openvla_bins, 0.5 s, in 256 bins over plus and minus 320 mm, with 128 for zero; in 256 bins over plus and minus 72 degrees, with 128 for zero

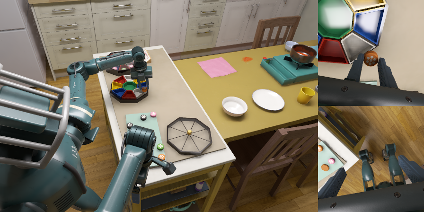R -55 232 739, -5 71 70, -18 68 -71, 110. L -82 -105 1319, 10 71 70, 100 -8 -5, 30. Base. Camera 937, 5 -71 -70

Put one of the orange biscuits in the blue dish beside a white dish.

128 128 128 128 128 128 255 122 116 146 128 129 123 69 128 128 128
